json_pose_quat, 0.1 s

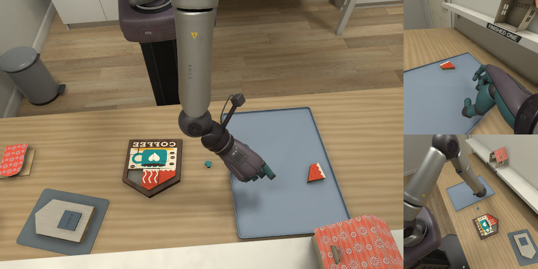R 543 198 78, -17 43 -89, 88 47 6, 32, tips 15 15 108, 16 79 109, 6 43 74, -10 40 66, -22 39 60. Base. Camera 856 9 750, -55 7 -83, 19 98 -4
{"arm": {"position": [0.543, 0.198, 0.078], "rotation": [0.188, -0.495, -0.836, -0.145], "gripper": 0.032, "thumb": [0.015, 0.015, 0.108], "index": [0.016, 0.079, 0.109], "middle": [0.006, 0.043, 0.074], "ring": [-0.010, 0.040, 0.066], "little": [-0.022, 0.039, 0.060]}, "base": [0.000, 0.000, 0.000]}

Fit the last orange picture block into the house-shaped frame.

{"arm": {"position": [0.555, 0.274, 0.076], "rotation": [0.109, -0.604, -0.780, -0.118], "little": [-0.021, 0.039, 0.060]}}
